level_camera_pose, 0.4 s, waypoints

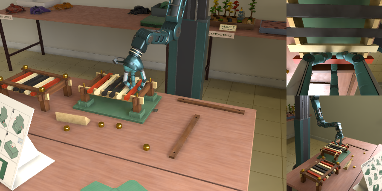R -46 613 1235, 2 100 1, 78 -2 63, 19, tips 0 -16 150, 13 7 150, -20 12 153. Base. Camera 1466, 0 47 88, 100 0 0
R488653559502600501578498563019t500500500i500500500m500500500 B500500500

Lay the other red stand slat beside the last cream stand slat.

R489653558502600501578498563040t500488503i513507503m497502500
